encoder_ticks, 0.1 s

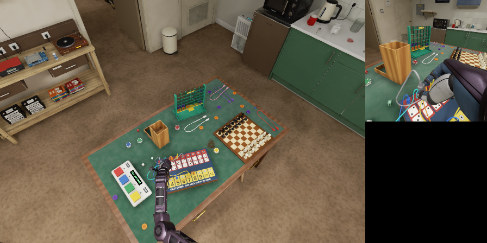R joints 55 7 73 70 -59 -40 58, 497 -618 208, 53 -32 -78, -39 -91 11, 3, tips 13 27 104, 14 48 106, 5 37 55, -8 34 50, -18 34 45. Torso joints 733. Base. Camera 190 -106 1472, 18 -56 -81, -95 -31 0
2669,2133,2881,2842,1382,1598,2711,3,13,27,104,14,48,106,5,37,55,-8,34,50,-18,34,45,733,0,0,2048

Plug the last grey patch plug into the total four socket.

2661,2126,2921,2807,1324,1652,2874,0,14,32,103,14,43,104,5,37,56,-8,35,50,-18,34,45,733,0,0,2048
